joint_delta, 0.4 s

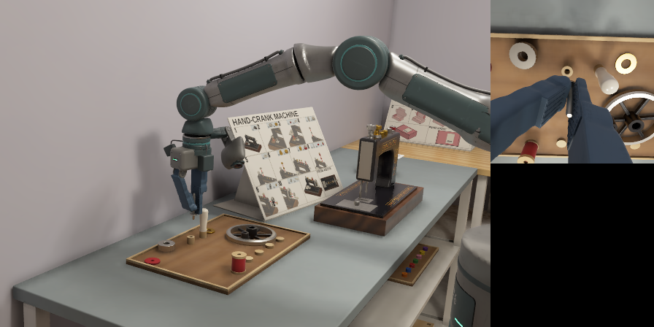R joints 13 60 53 0 67 -154, 748 -159 93, -1 0 -100, -62 -78 0, 4. Torso joints 167. Base. Camera 498 1157 521, 10 -97 -23, -99 -11 5

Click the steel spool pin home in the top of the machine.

R524422544501532522496 B500500500
